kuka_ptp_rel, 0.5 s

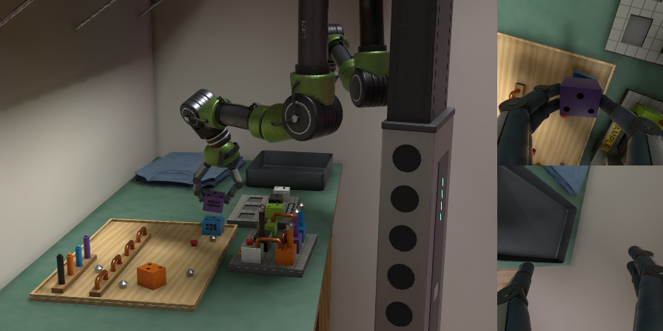R joints 51 -17 131 0 -106 -1, 319 -512 1095, 48 -57 -67, 43 -51 74, 126, tips 0 -75 146, 12 74 147, -12 74 147. L joints -19 -8 100 26 -110 45, 372 81 929, 20 -3 -98, -90 -41 -17, 45, tips 0 31 145, 12 -31 146, -12 -31 146. Torso joints 821. Base. Camera -454 1718 1481, 39 -88 -25, -91 -41 0

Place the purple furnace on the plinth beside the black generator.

R: PTP_REL {A1 0.09, A2 -0.08, A3 0.09, A4 0.03, A5 0.01, A6 -0.07}
L: PTP_REL {A1 -10.73, A2 3.88, A3 -4.02, A4 7.62, A5 21.22, A6 39.68}
L: GRIP(30.1)
